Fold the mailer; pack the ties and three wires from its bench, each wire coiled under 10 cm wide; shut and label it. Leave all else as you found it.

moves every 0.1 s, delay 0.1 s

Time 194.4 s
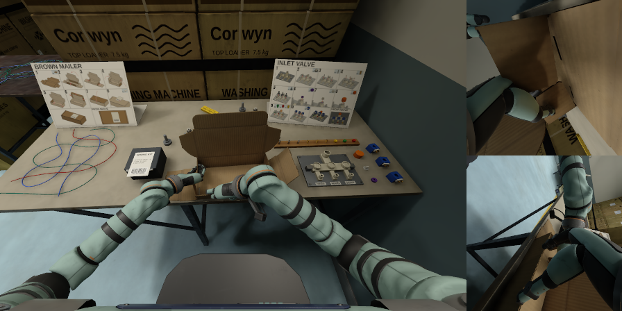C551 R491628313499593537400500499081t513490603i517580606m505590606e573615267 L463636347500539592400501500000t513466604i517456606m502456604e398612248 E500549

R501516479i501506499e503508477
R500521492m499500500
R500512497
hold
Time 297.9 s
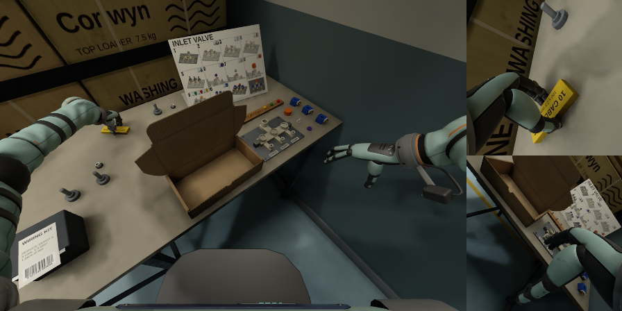C553 R568587304501600500429500570081t512490603i518590604m504589605e633542234 L373627382476597502495501400033t512487605i517441606m503440606e387566287 E500549

Lt501487498i500507498m500505499
Lt502481496i500510497m500506498
Lt502481496i500511497
Li500513496m501506498
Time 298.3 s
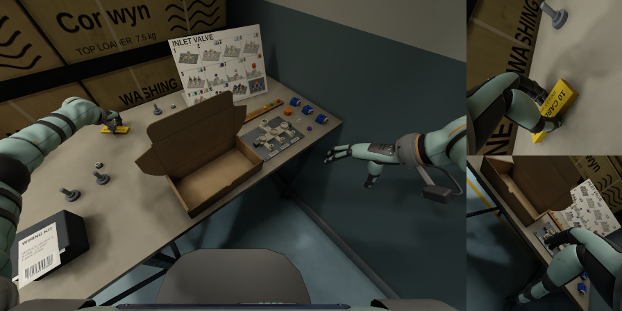C553 R568587304501600500429500570081t512490603i518590604m504589605e633542234 L373627382476597502495500400030t513485604i517442606m503442605e387566287 E500549

Lt501482496
hold
L500499498
hold
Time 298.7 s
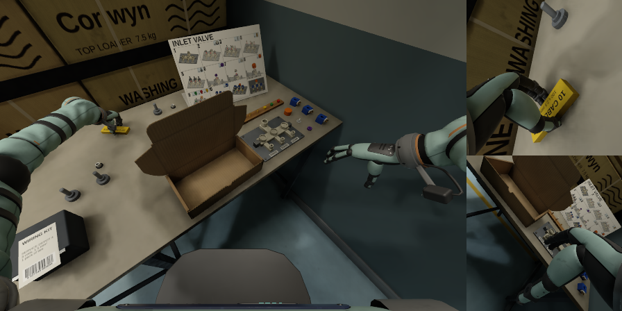C553 R568587304501600500429500570081t512490603i518590604m504589605e633542234 L373627382476597502495500400029t513485604i518443605m504442605e387566287 E500549

hold
Lt501484497i499511497
Lt502482496i499512497
L500495499
L499488499t501487498i500509498m500505499
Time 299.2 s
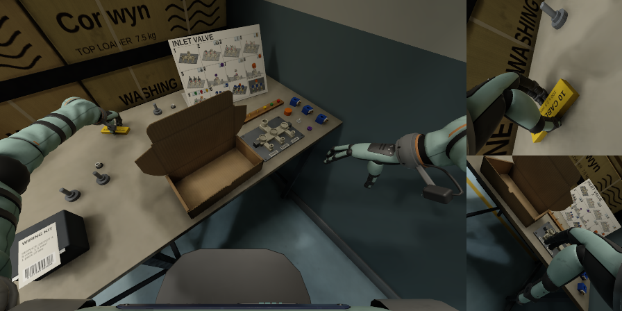C553 R568587304501600500429500570081t512490603i518590604m504589605e633542234 L373627381476597501495500400029t513485604i517443606m504442605e387566287 E500549

L501476497
L505463493
L505465492t501486497
L503481495t502484497i499510497m500505498
